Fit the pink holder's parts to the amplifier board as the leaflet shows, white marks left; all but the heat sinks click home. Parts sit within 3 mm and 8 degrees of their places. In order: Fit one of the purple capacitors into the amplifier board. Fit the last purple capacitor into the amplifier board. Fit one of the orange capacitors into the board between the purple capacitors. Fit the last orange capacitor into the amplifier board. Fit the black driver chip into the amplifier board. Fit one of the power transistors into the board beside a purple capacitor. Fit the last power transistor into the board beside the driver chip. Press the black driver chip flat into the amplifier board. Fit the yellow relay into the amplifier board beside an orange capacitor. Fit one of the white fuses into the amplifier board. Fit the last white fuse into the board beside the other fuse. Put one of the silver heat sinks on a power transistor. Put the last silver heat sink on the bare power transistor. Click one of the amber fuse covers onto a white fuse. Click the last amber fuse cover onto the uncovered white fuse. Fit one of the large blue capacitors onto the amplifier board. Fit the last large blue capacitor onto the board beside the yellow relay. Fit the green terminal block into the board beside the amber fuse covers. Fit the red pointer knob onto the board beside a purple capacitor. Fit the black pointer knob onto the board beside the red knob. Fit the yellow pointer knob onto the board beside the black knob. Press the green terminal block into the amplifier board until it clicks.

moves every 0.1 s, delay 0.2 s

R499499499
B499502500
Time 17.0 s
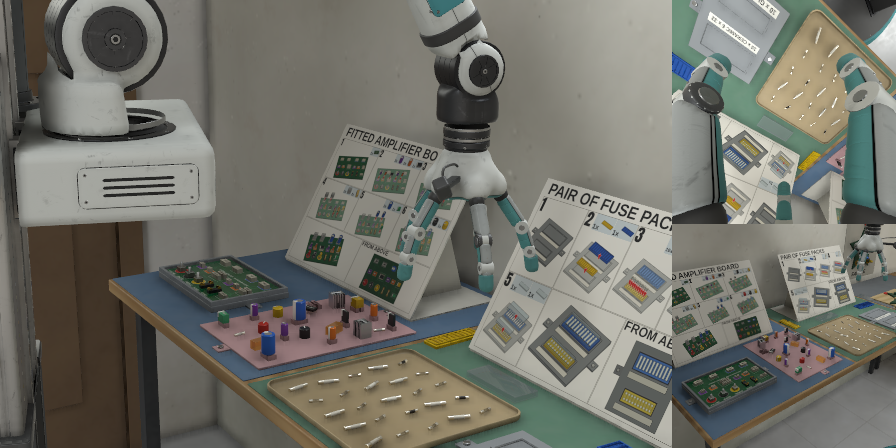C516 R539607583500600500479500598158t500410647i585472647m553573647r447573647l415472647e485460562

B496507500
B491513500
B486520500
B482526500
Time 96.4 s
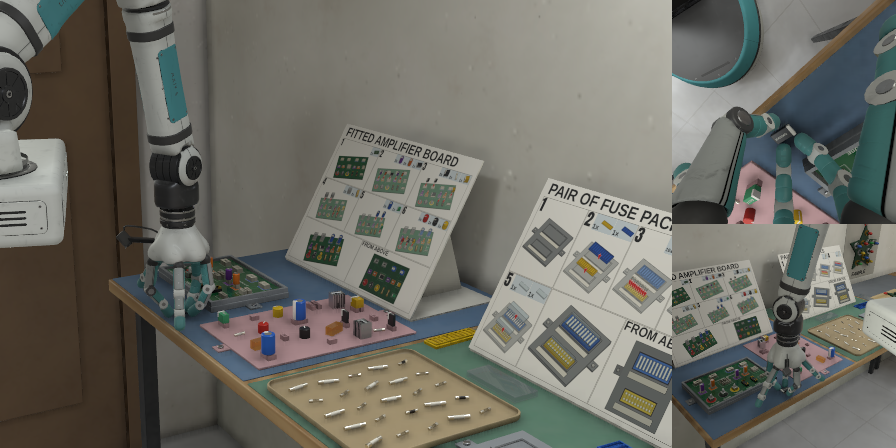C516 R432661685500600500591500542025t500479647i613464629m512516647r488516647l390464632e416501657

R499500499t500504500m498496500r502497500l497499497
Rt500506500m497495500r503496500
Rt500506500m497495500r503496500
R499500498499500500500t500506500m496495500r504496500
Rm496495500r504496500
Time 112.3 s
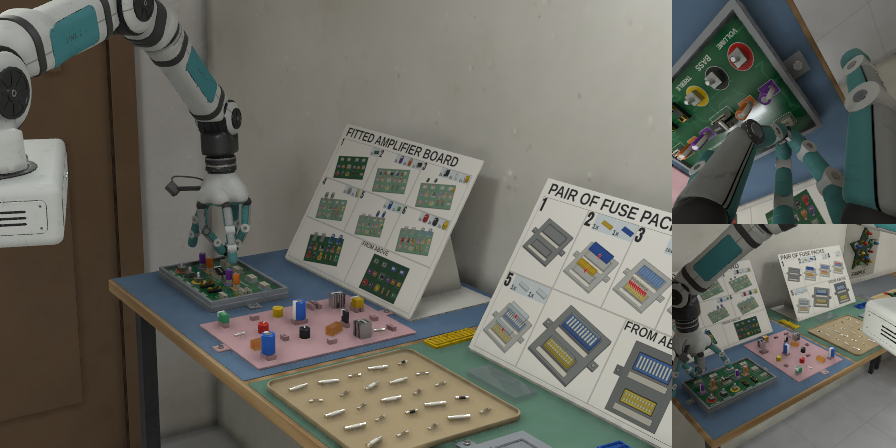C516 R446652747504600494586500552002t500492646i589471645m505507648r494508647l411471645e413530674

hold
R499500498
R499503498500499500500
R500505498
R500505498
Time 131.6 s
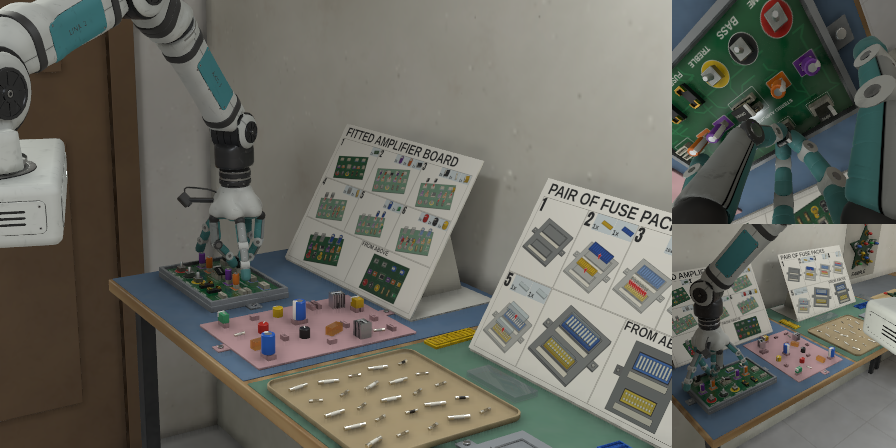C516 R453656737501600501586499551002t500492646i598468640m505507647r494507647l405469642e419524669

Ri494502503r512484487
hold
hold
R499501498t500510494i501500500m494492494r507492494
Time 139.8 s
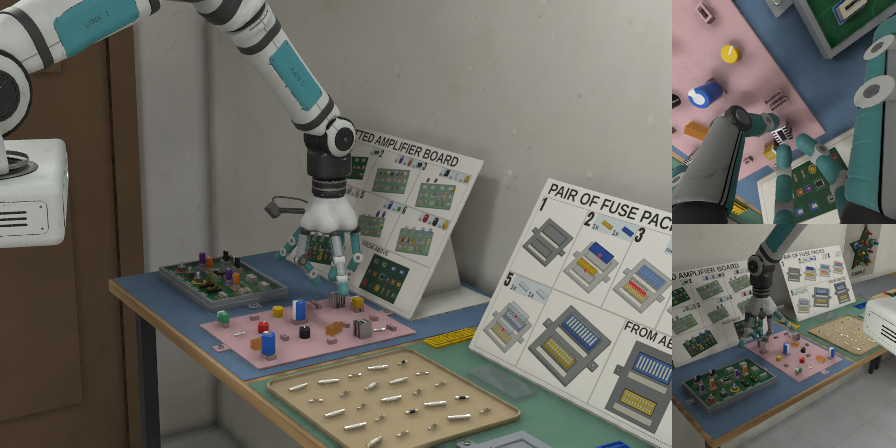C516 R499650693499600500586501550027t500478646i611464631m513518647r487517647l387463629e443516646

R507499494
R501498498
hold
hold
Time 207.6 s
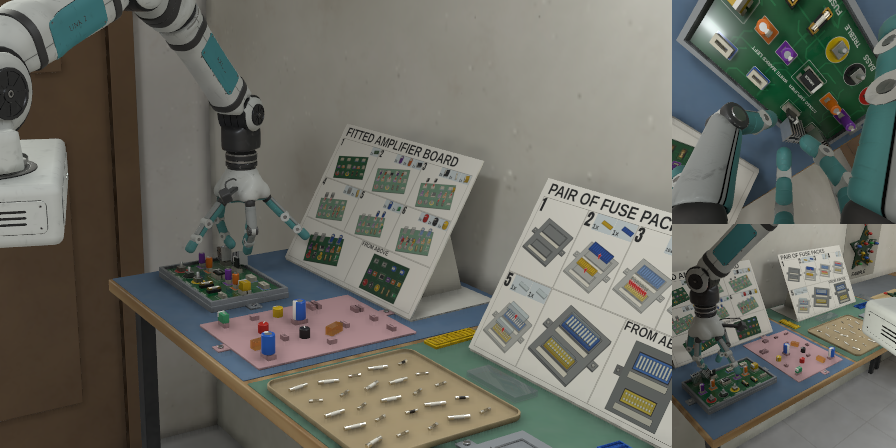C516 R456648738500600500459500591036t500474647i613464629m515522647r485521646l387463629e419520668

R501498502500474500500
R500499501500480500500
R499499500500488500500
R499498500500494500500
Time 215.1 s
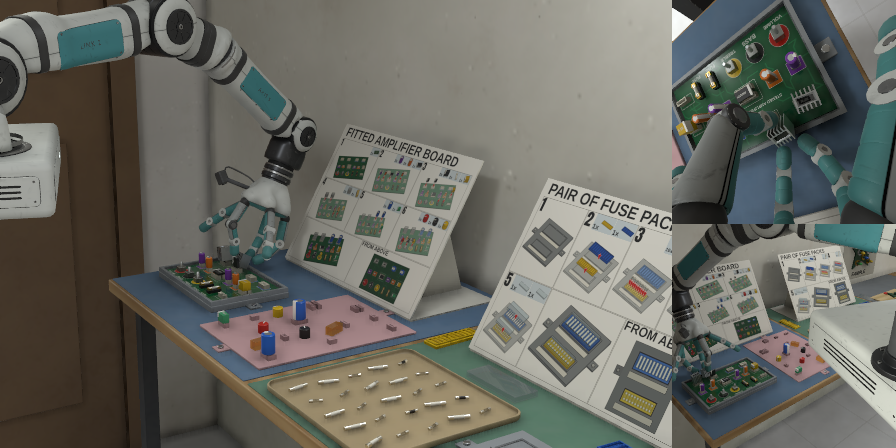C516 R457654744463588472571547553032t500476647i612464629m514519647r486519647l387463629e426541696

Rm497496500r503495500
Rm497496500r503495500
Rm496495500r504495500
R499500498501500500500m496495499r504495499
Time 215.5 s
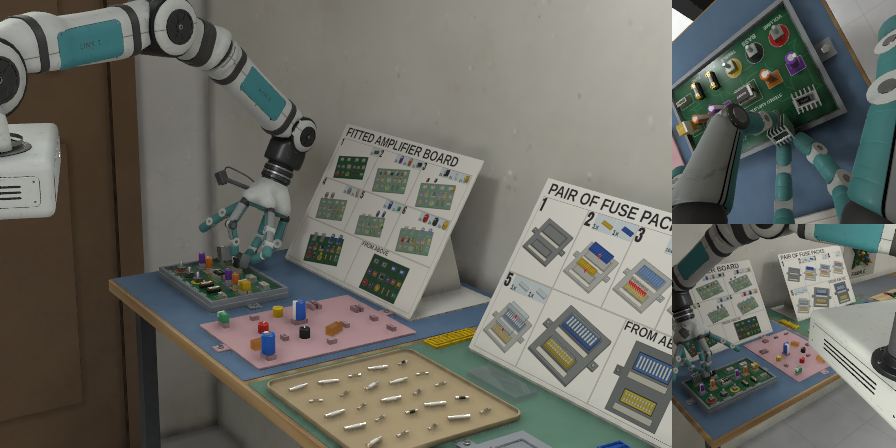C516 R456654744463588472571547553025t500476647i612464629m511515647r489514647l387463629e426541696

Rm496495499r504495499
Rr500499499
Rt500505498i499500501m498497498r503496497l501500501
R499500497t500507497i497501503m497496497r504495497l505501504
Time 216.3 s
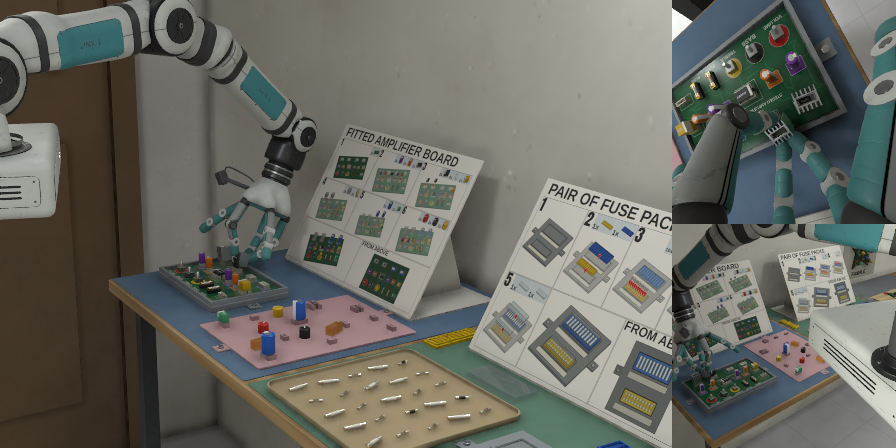C516 R457654743463589473571546553016t500475647i610464631m507509647r493509647l391464632e426541695

Rt500509496i495502504m496495496r504494496l506502504
Rt500510496i494502504m496494496r504493496l506502504
Ri494502504m495494496r505492495l506502504
Rt500511495i494502504m495493495l505502503
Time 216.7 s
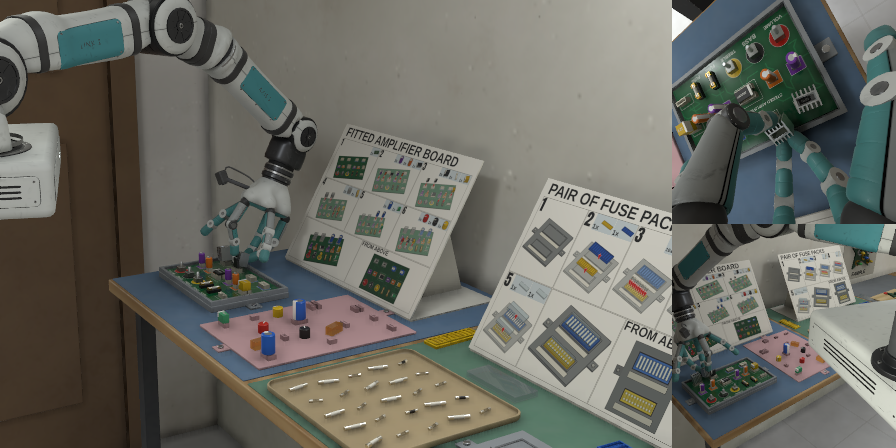C516 R457654743463589473571546553016t500476646i605466635m507509646r493509647l397467637e426541695

Ri495502503r505491494l506502503
Ri495502503l506502503
R499499498i495502503
R499497499
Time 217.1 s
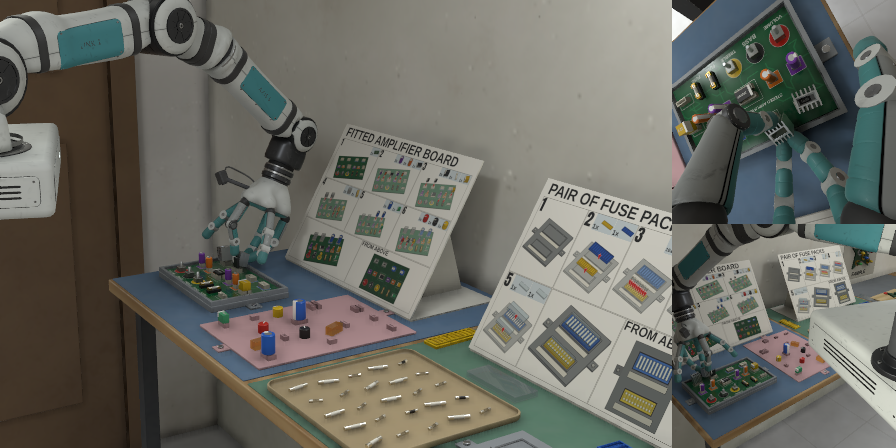C516 R457654743463589473571546553015t500476646i598468640m507509646r494509647l404469641e426541695

R500495499i496501503r505492495l503501502
R501493500i495501503
R501491500
R500490499501501498500l502500501
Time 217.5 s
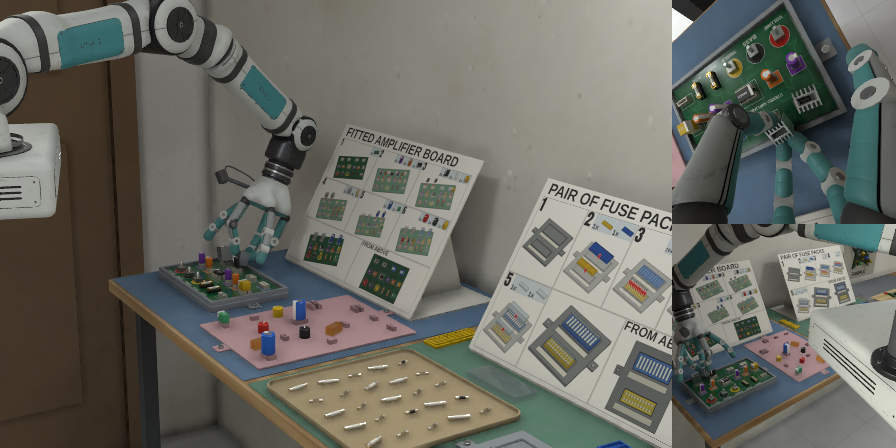C516 R457653743463589473571546553015t500476646i593470643m507509646r494509647l408470643e426540695

R500490498502501497500
R499490497503501496500
R498491495504502494500
R497491494506502493500
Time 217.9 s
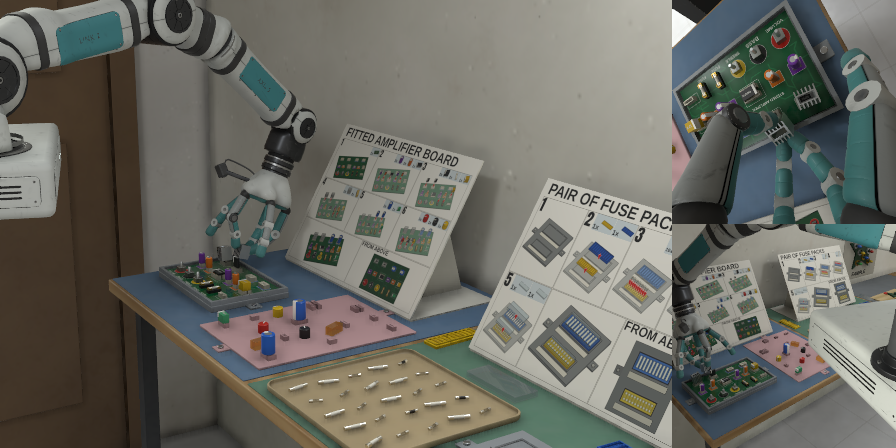C516 R457650744465590474573544553015t500476646i589471645m507509646r494509647l410471644e425535695

R496492493506502492500
R495493491506503492500
R494495491507503491500
R495496491507503491500
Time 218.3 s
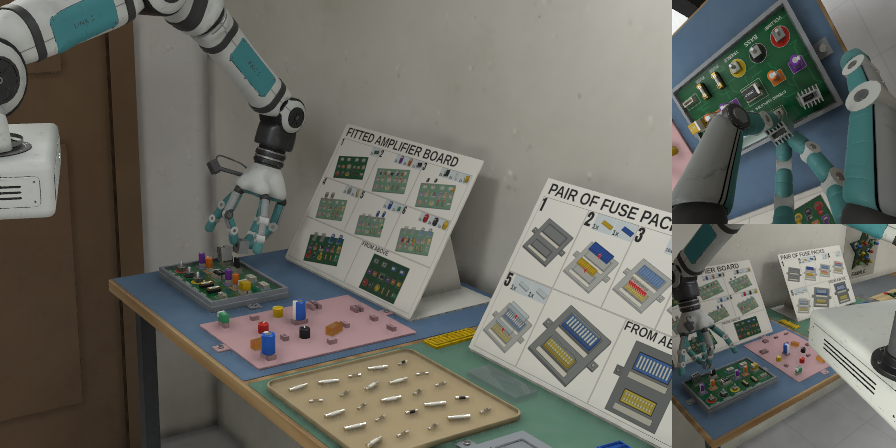C516 R457647742473595482578532554015t500476646i589471645m507509646r494509647l410471645e423523692

R495497492505502493500
R496498493504501496500
R497499495502501498500
R498500496
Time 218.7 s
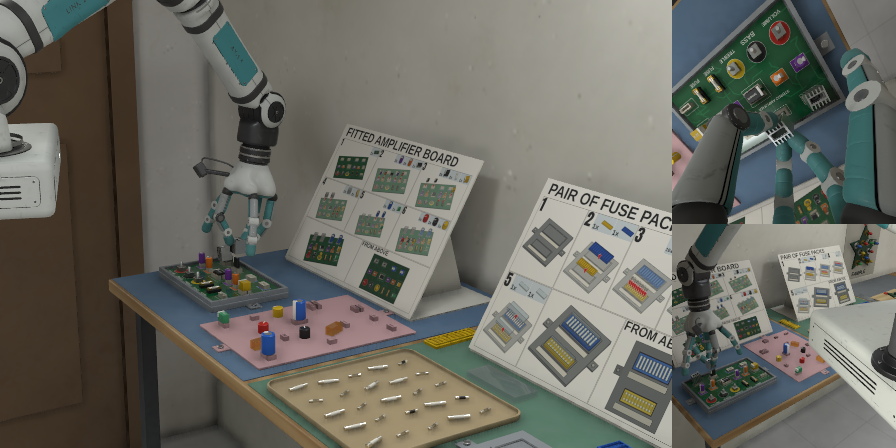C516 R455646739485598491583518552015t500476646i589471645m507509646r494509647l410471645e419511688

R498499498
hold
hold
hold
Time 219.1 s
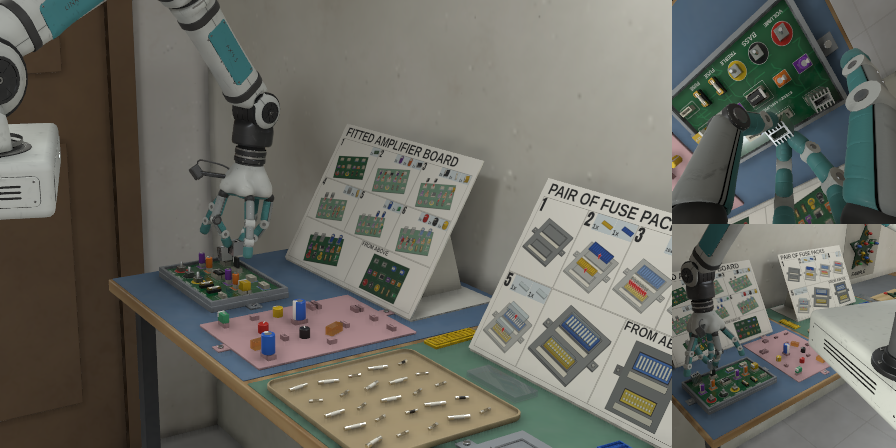C516 R454646738486599493584515552015t500476646i589471645m507509646r494509647l410471645e419509687

R501500498500499500500
R502502497501499499500
R502502497501499499500t500511495m495494496
R501501497
R500500498500499500500
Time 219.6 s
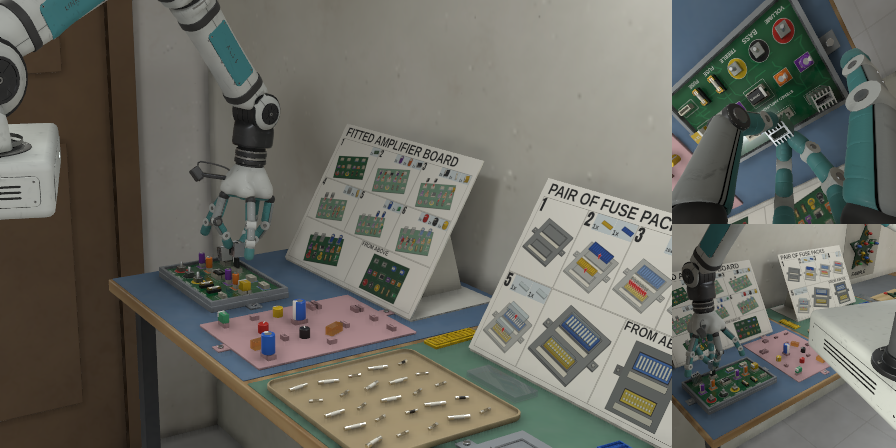C516 R455647737487599494584514553015t500476646i589471645m507509646r494509647l410471645e419509687

hold
hold
R498499500
R498499501
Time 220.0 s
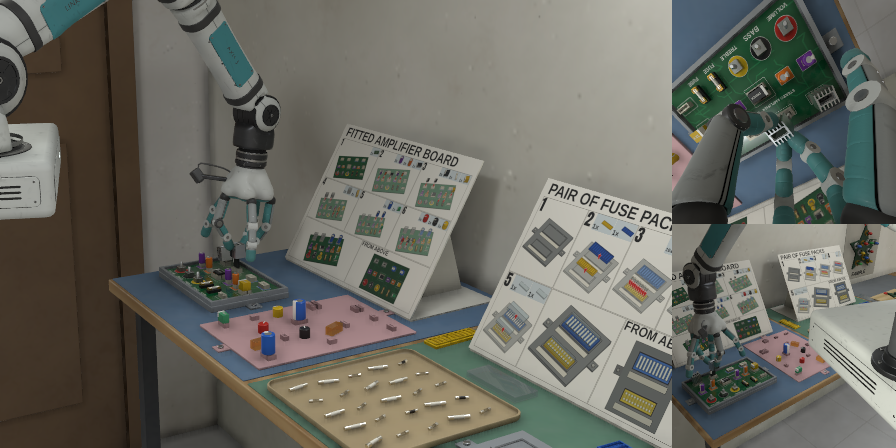C516 R455647737487599493583514554015t500477646i589471645m507509646r493509647l410471645e419510687

R498499501
R498500500
hold
R499501499
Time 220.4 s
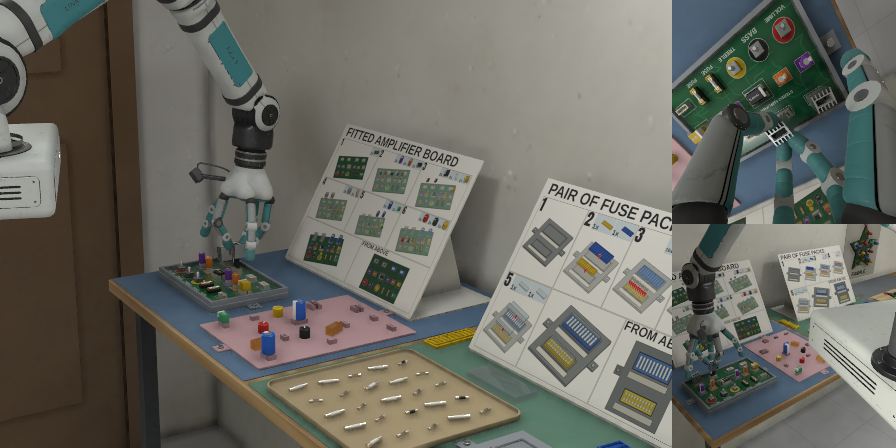C516 R454647737487599493583514554015t500477646i589471645m507509646r493509647l410471645e419510688

R499502499
R499502499
R500502499
R500501499
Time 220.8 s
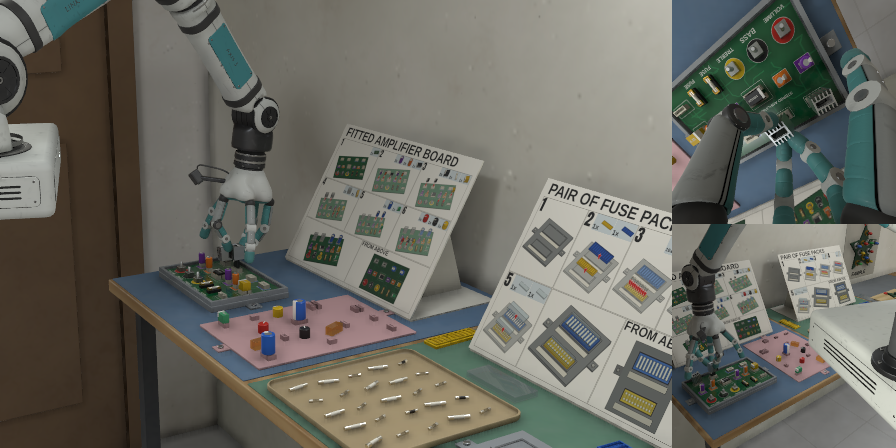C516 R454648738487599493583515554015t500477646i589471645m507509646r494509647l410471645e419510688

R499500499
hold
hold
hold
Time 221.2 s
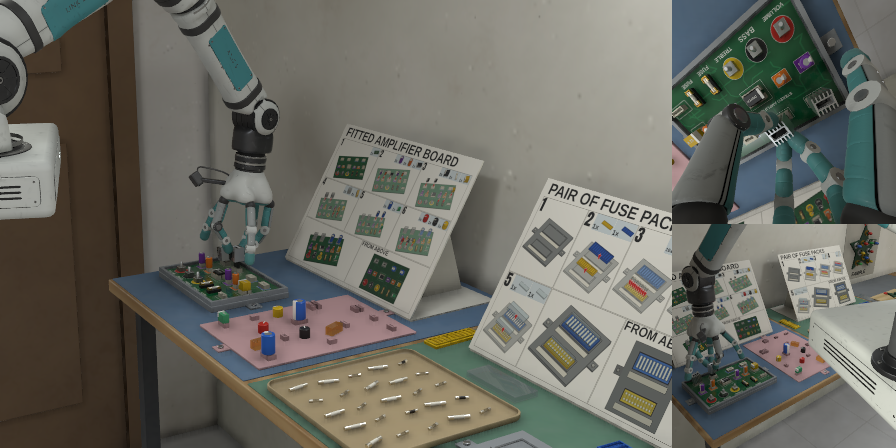C516 R454649738487599493583515554015t500477646i589471645m507509646r493509647l410471645e419511688

R500500499r505491494
R500502499
R499503499501501500500
R499504499
R500504498501501499500
R500504499
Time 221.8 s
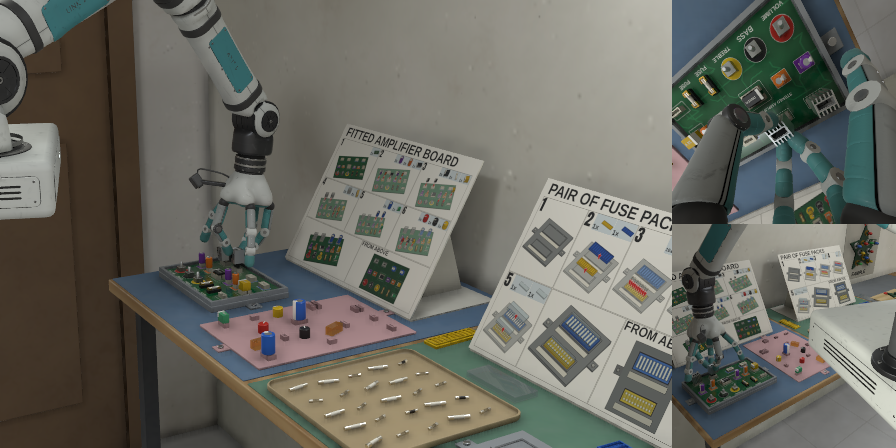C516 R454650738487599494583514554015t500477646i589471645m507509646r493509647l410471645e419512689

R499503499
R499503499500501500500
R500502499
R500501499
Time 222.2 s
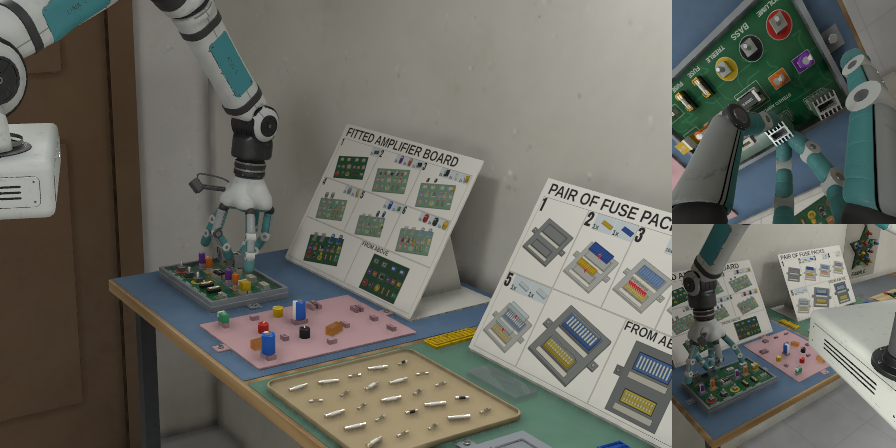C516 R454652738488599495584513553015t500477646i589471645m507509646r493509647l410471645e420513689

hold
hold
R499499499
hold
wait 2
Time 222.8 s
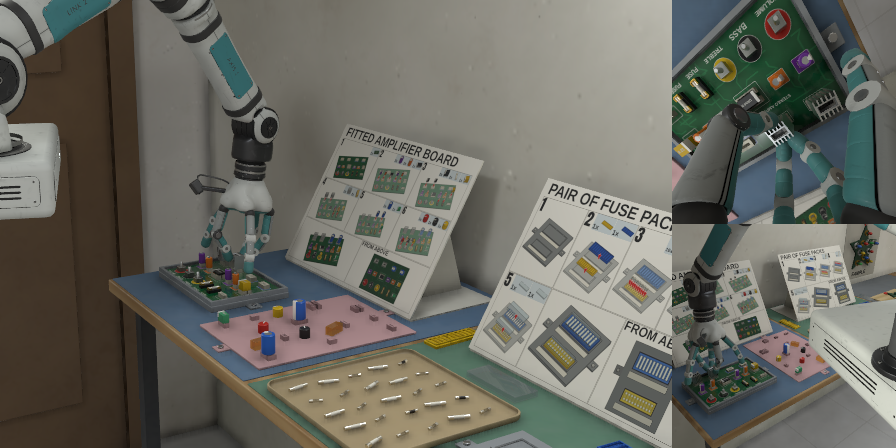C516 R454653738487599495584514552015t500477646i589471645m507509646r493509647l410471645e420513689

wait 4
Rt500508496m497496497r503494496
Rt500502499m499499499r501498499
R500500499t500499500m500501500r500501500
hold
Rt500499500m501501500r499501500
hold
Rt500497500m502503500r498502500
R499499498t500493500i509497495m505507500r495507500l491497495
Rt500490500i513496492m509512500r491512500l484495491
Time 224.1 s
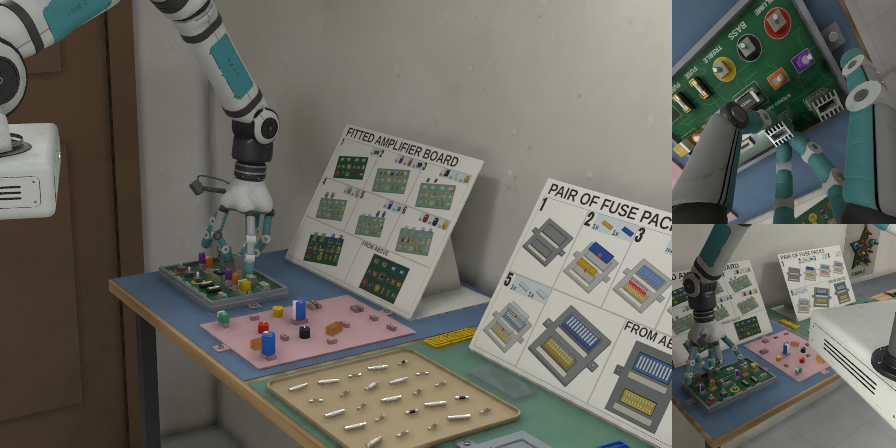C516 R455653738487599495584514552019t500474647i589471645m508511647r492511647l410471645e420514689

Rt500494500i518494488r492511500l484495490
Rt500498500i514496490l487496490
Rt500502500i510497493l491497493
Ri506498495
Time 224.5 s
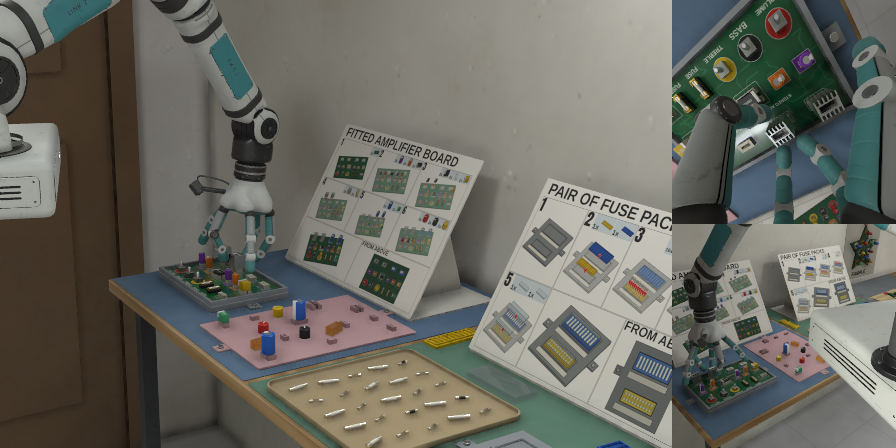C516 R454653737487599495584513552041t500466647i601467638m515520646r485520647l397466637e420513689

Rt500503500m501501500l496499497
R499498499t500503500i502499498
Rt500503500
Ri501500499
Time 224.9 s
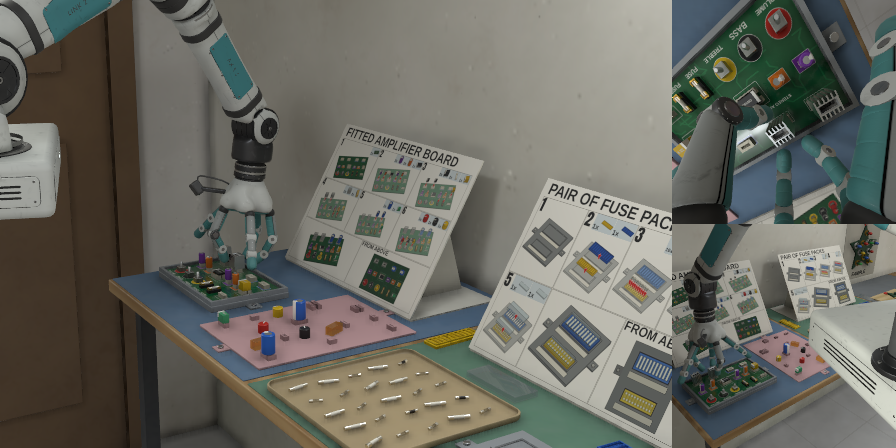C516 R454653737487599495584513552044t500468647i612464630m517524646r483524647l387463629e420513689

hold
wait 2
R500494499
R499489500
R495485504500501497500
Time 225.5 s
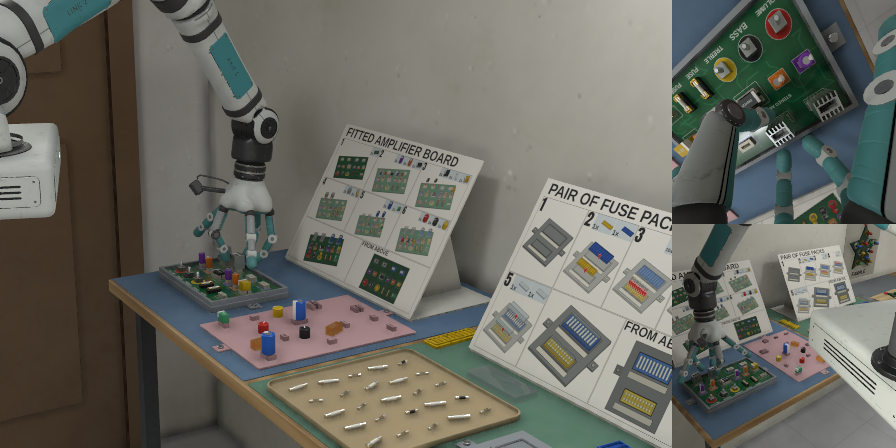C516 R454653737487599495584514552043t500471647i613463629m517524646r483524647l387463629e420513689

R490483510499502494500t500502500m499499500r501498500
R484488520497503490500t500505500m497496500r503496500
R479495526495505488500
R481499522495504489500t500502499m499499499r501498499
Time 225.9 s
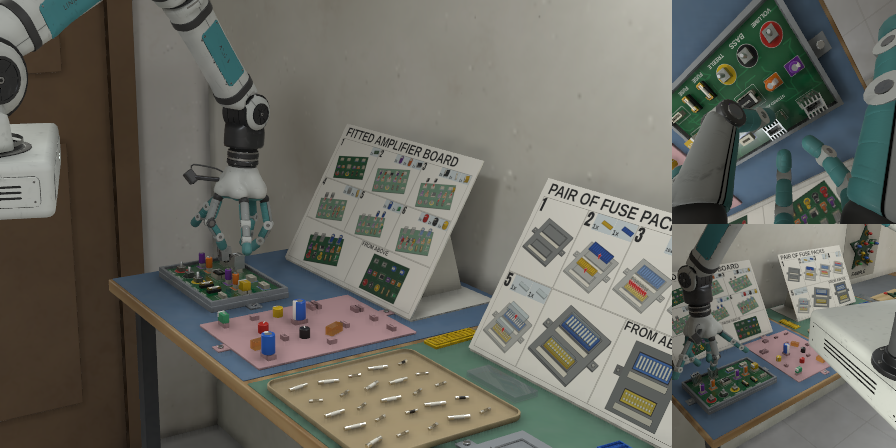C516 R452647741493600494586509550041t500472647i613463629m517523646r483523647l387463629e416509689

R488498514497503492500t500506498i497501503m497496498r503495498l502501502
R494498506t500501500i501500500m499499500r500499500l500500499
Rt500499501r500500501l500500499
Ri501500499l499499499
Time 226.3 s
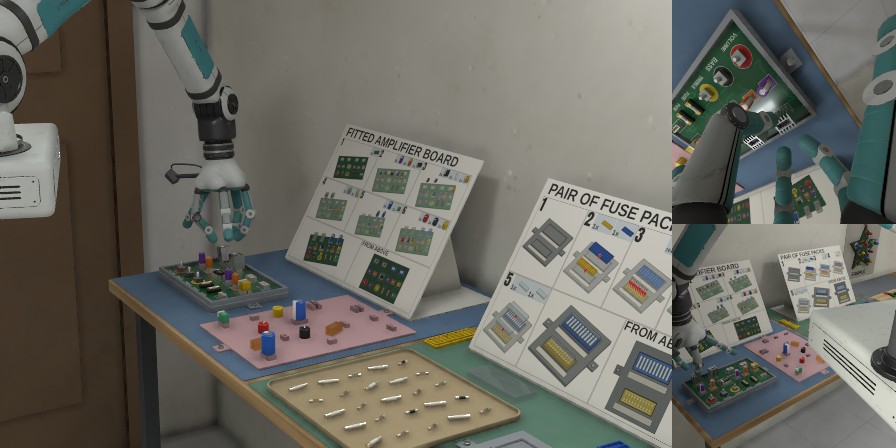C516 R446646750507599487589500545031t500478645i612464630m514520645r486518646l388464630e408510695

hold
hold
R499503498i502499498
R500507497500499500500
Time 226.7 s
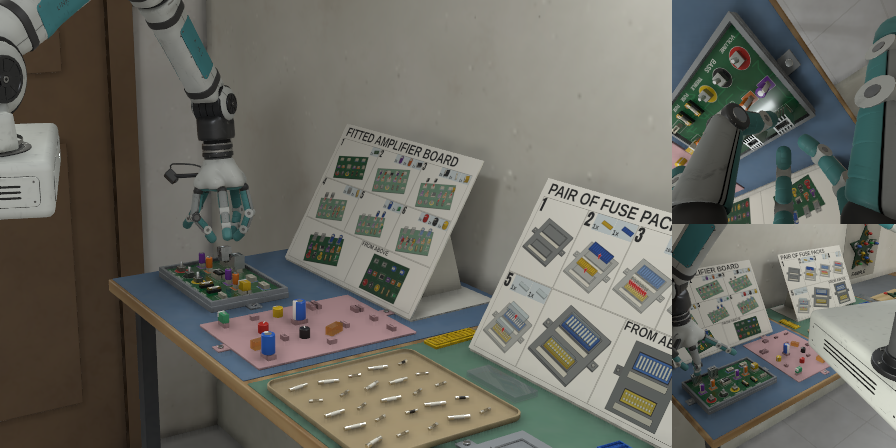C516 R446646750507599488589500545033t500475647i611464631m514520646r486519647l387463629e407510696

R500510497
R500511497
R500509498
R500506498
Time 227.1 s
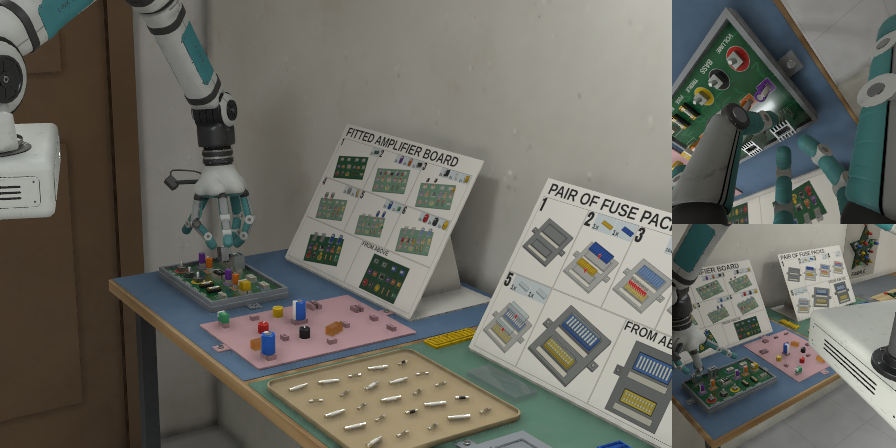C516 R446650749507599487589500546033t500475647i613463629m514520646r486519647l387463629e408512696

hold
hold
Rt500502500m500499500r502498500
R499499499t500505500m498497500r504495500
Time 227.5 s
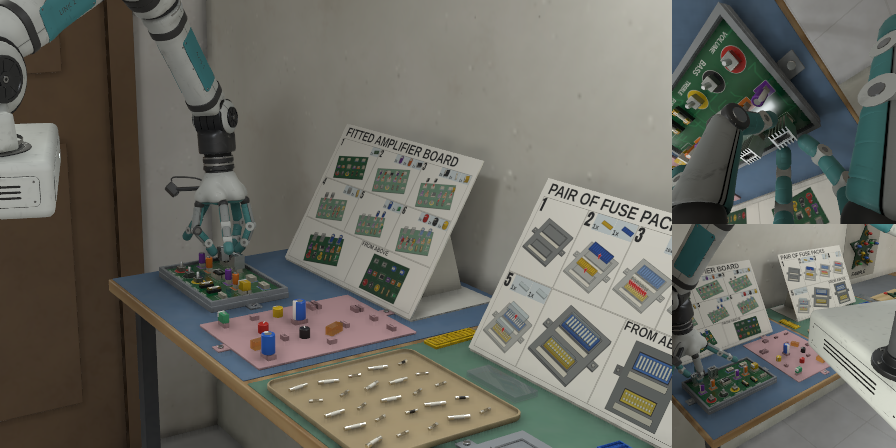C516 R446653749507599487589500546033t500475647i613463629m514520646r486519647l387463629e409514697

Rt500505500
Rt500505500m497497500r504495499
R500499499t500505500m497496500r504495499
Rt500500499r501499499
Rt500500499m497496500
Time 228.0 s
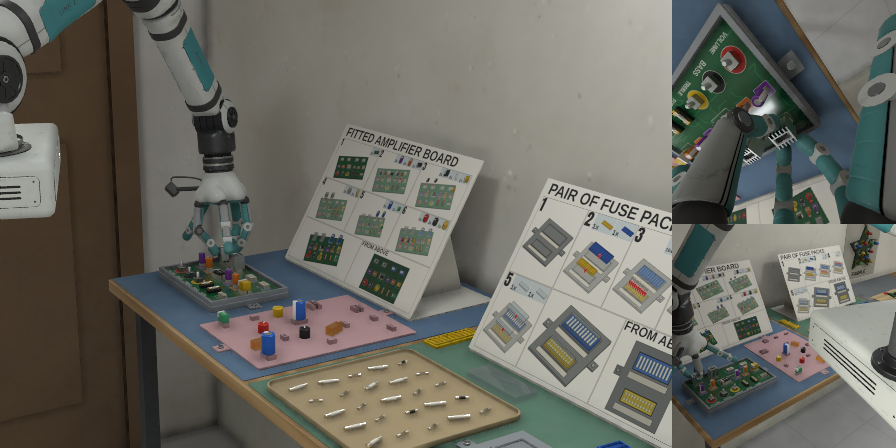C516 R446653749507599487589500546024t500480647i613463629m512517646r489515647l387463629e409514697

Rt500504498m499499499r502497498
Rt500508497i498501501m499498498r503495498l501501501
Rt500511496i495502504m498495497r505492497l505502504
R499499499t500511495i492502507m497494496r505491496l507503506
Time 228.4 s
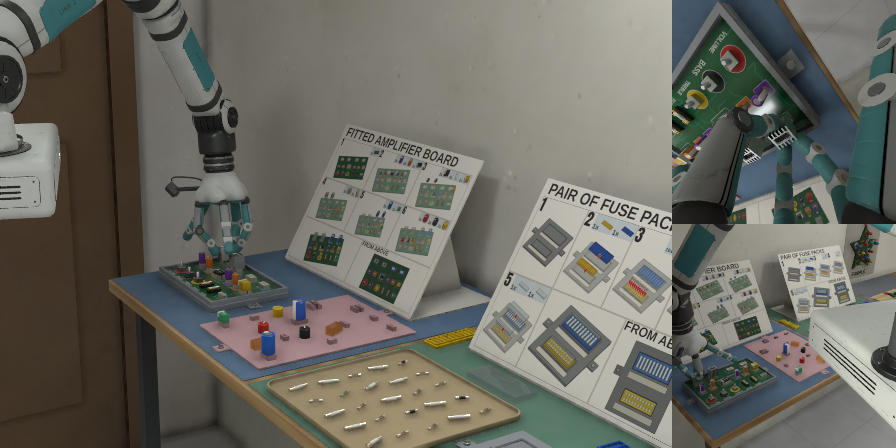C516 R446653749507599487589500546021t500480647i613463629m510515647r490515647l387463629e409514697

Ri494502505l506502505
R499499499i496501503r504491495l506502505
Ri496501503l506502505
Ri497501502r503491495l506502504
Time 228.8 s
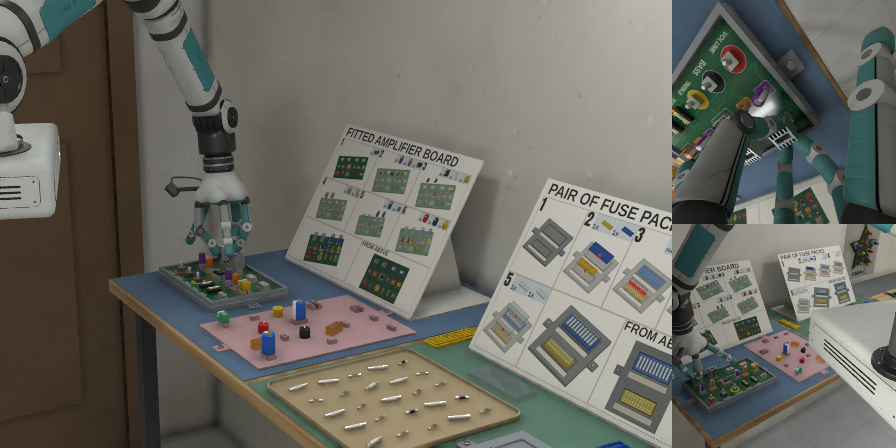C516 R446653749507599487589500546019t500482647i604466637m510515646r491514647l394465635e409514697

Ri497501502l506502504
hold
Ri498501501l506502503
Ri498501501
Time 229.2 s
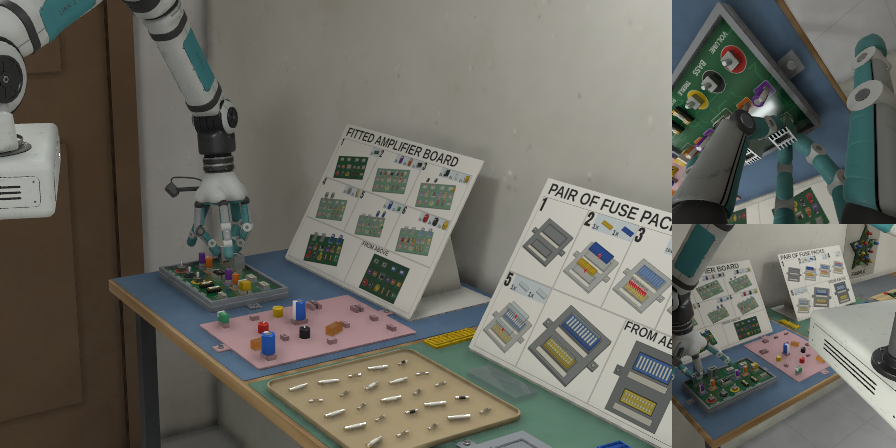C516 R446653749507599487589500546019t500482647i599468640m510515646r491514647l401468640e409514697

Ri497501502l505501502
R500499499500500501500i496501502m498494498l505502502
R500499498502499502500
R500500497503498503500
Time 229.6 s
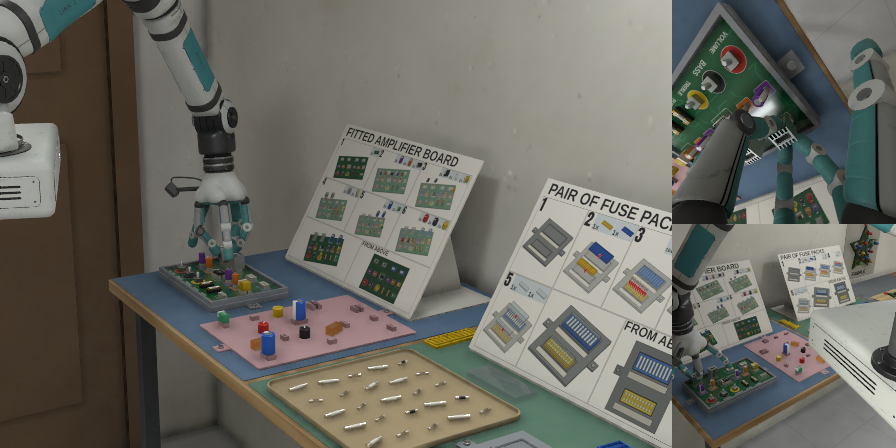C516 R446653749507599487589500546019t500482647i597469642m510515646r491514647l408470643e409514697

R500500496504497504500i497501501m498494497r502491496
R501501496505497504500
R501501496505497505500i497501501
R501501497504497504500i497501501m499494497
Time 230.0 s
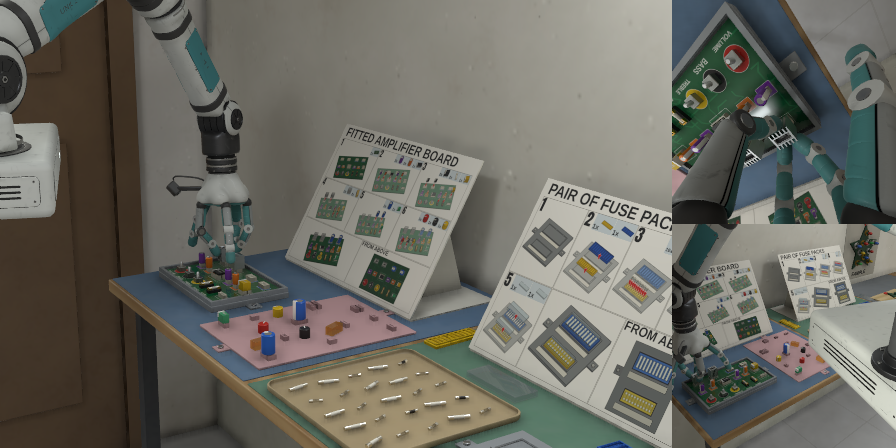C516 R446653748502600492587502549019t500482647i592470644m510514646r491514647l411471645e410513696

R501501497504498503500
hold
hold
hold
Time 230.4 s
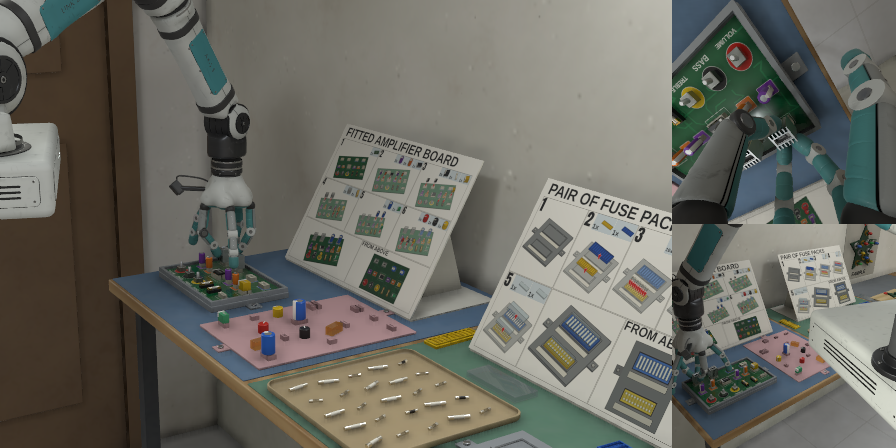C516 R447653747497600499585503552019t500482647i589471645m510514646r491514647l411471645e413512694

R499499499
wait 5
Rm500494498r502490496
hold
Rt500507496m500496498r501493497
Rt500502499m500499499r500498499
R499500499t500499500m500501500r500501500
R499500499500499500500
Rm501501500r499501500
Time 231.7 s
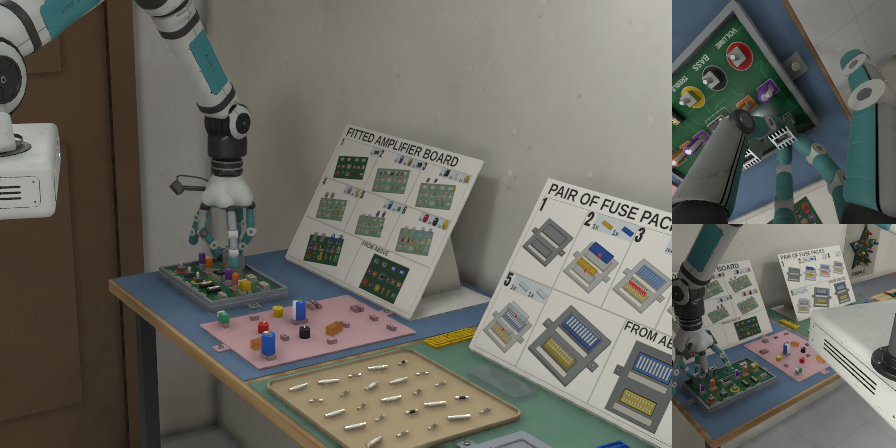C516 R447653748497600499585503552020t500481647i589471645m510515646r491514647l411471645e413512693

Rt500499500
Rt500497500i502499499m503503500r497503500l498499499
Rt500495499m503503500r496504499
Rt500497500i505498497r497503500l495498497
Rt500499500i512496494l489496494
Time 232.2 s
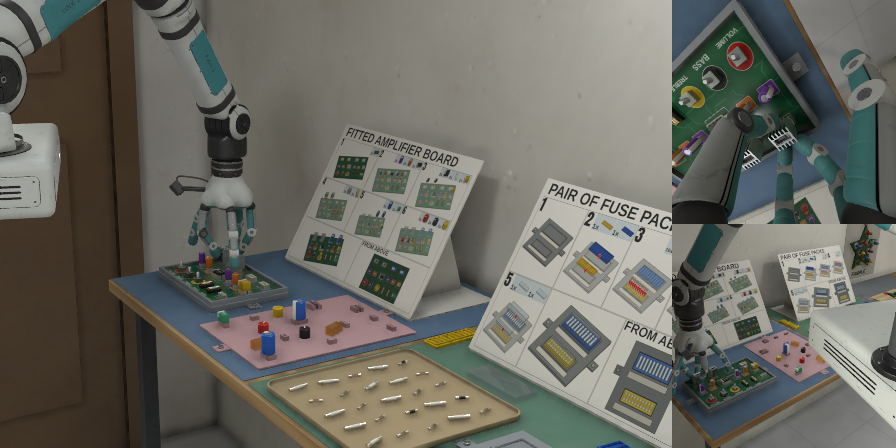C516 R447654748497600498585504553024t500479647i589471645m511516646r490516647l410471644e413512694

Ri513496492m501500501l488496492
Ri515496490l485495490
Ri512497491l488496491
R500498499
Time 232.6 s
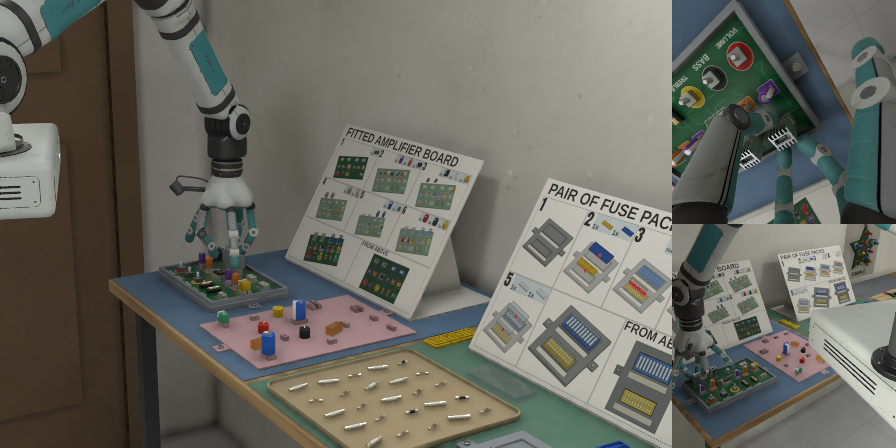C516 R447654748497600498585504553031t500476647i600467639m513519646r487519647l401468639e413512694

Ri505498496l495499496
Rl497499498
hold
hold
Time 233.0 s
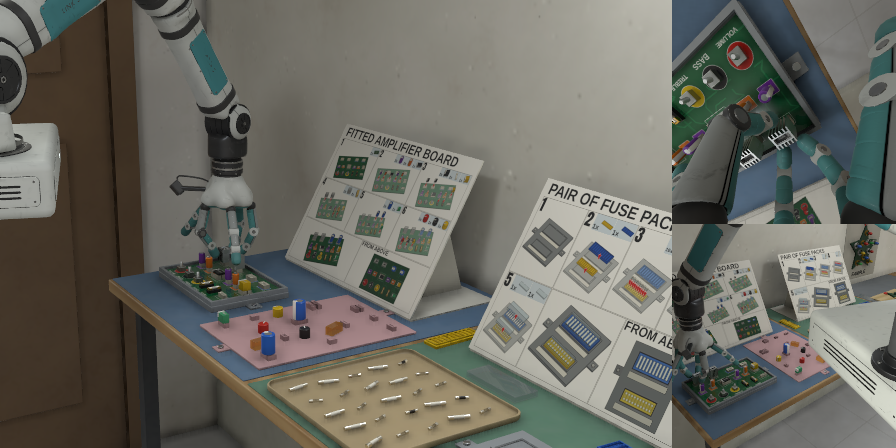C516 R447653748497600498585504553031t500476647i612464630m514519647r487519647l389464630e413512694

R499494499
R499489498
R499485498
R501484496500498500500t500503500m499499500r501498500
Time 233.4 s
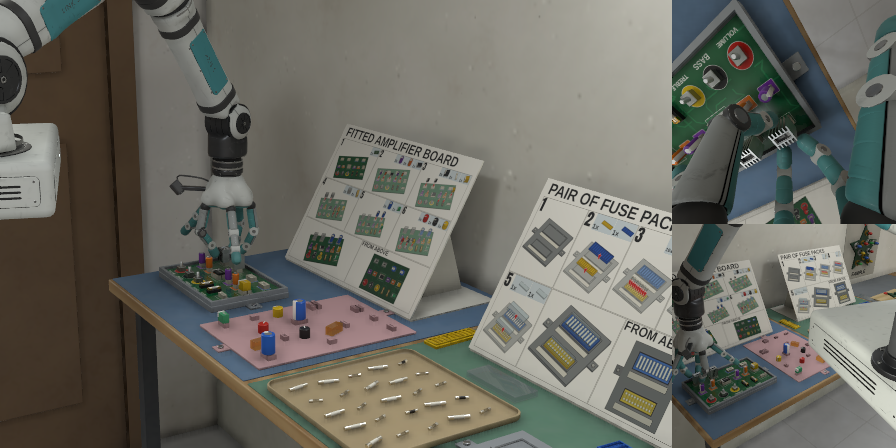C516 R447653748497600498585504553031t500476647i612464630m514519647r487519647l388464630e413512693

R508489487500492500500t500503499m499498499r501498499
R515495475500484500500t500506497i499500501m497496498r503495498l501500501
R524499460500474500500t500501500i501500499m499500500r500499500l499500499
R532499450501467499500t500503499i500500499m499498499r501498499l500500499
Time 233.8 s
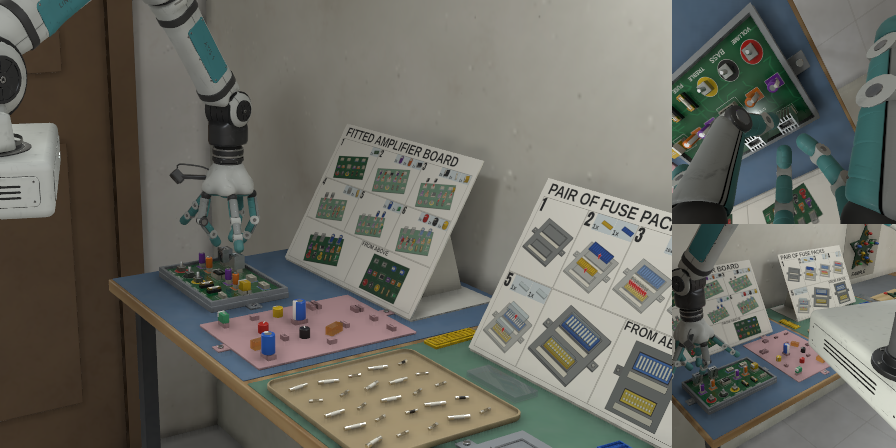C516 R448647745497600498582503557028t500478647i612464630m513518646r487518647l388464630e413507691

R536499443501463499500t500505498i498501502m498497498r502497498l502501502
R536498442500461500500t500499501i503499497m500500501r500501501l497499497
R535499443500461500500i504499496l496499496
R535499444501462499500
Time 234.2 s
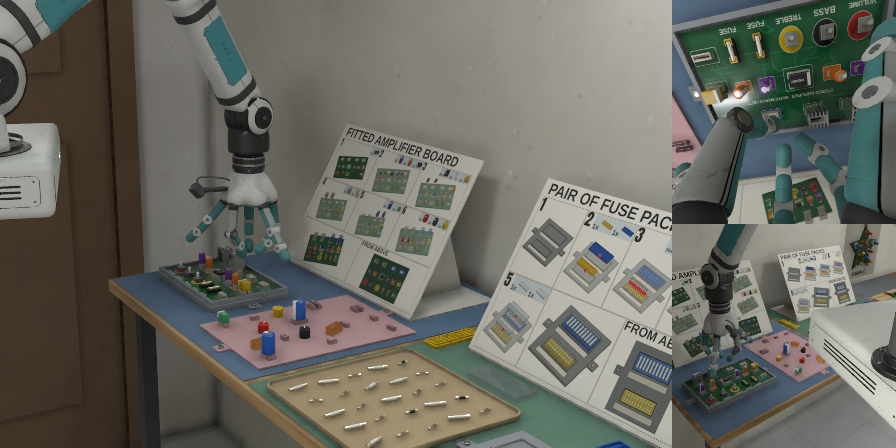C516 R461647725498600499548502588021t500483645i609465633m511515645r489515645l391465633e420503681

R535499444501462499500i503499497l497499497
R534499444500462499500i502499498
R535499445500463499500
R534499446500464500500i503499497
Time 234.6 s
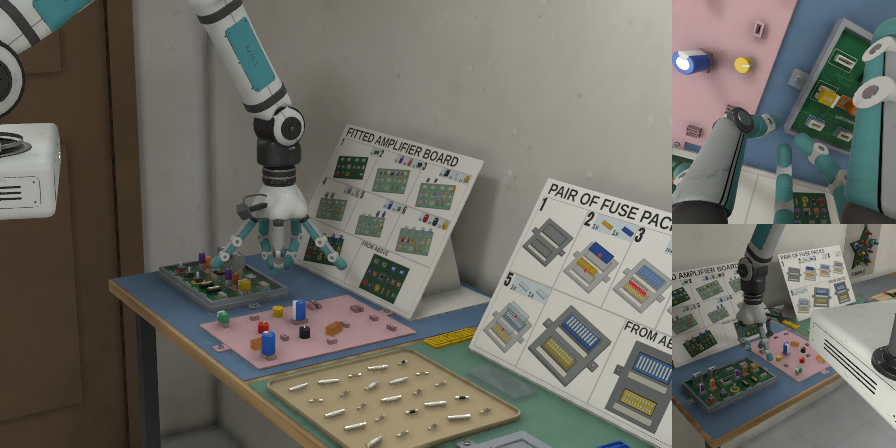C516 R476647700499600499492500600025t500480647i610464632m512517647r488516647l390464632e429500668

R533500447500464500500
R532502449500465499500
R526507458500471500500
R517512471500481500500
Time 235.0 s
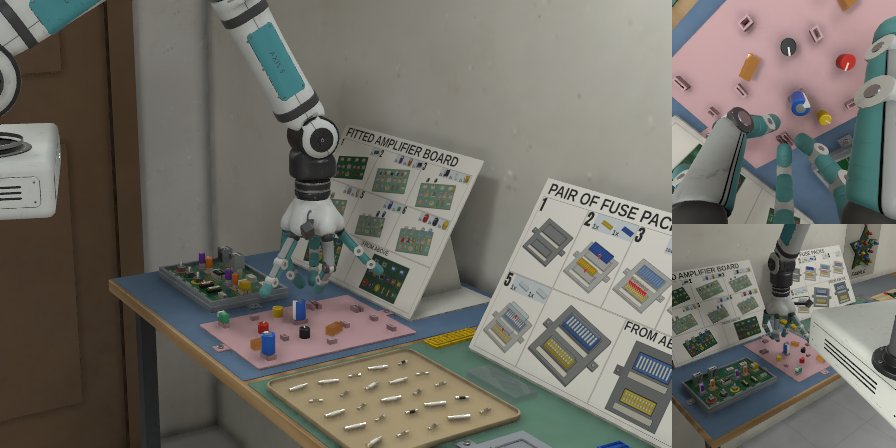C516 R491647677500600500441500581025t500480647i611464631m512517647r488517647l389464631e437501655

R508512485500490499500
R503508494499496499500
R500504498
hold
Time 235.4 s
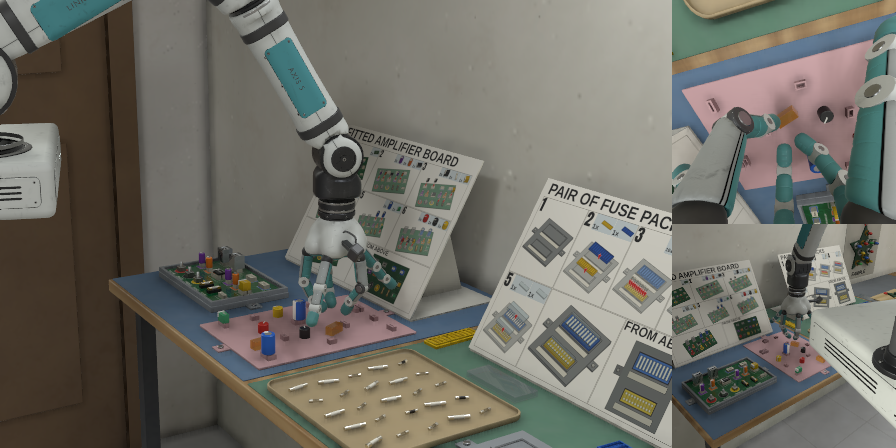C516 R499652664499600501419499559025t500480647i611464631m512517647r488517647l389464631e442506648

hold
R499499500
R497502499
R496506499501500499500
